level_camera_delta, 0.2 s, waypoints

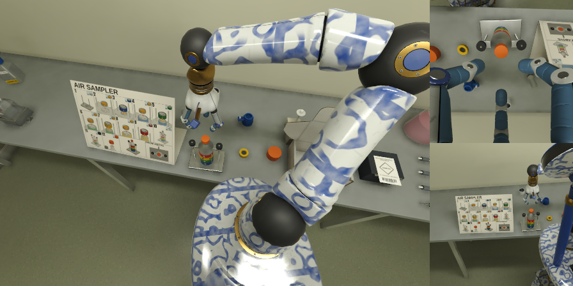R -34 493 359, -1 100 0, -77 -1 64, 51, tips 0 -34 146, 29 17 146, -29 17 146. Base. Head -6 60. Camera 783, 0 87 50, 100 0 0

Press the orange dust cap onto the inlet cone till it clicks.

R499490500500500500505t500498500i502501500m498501500 B500500500
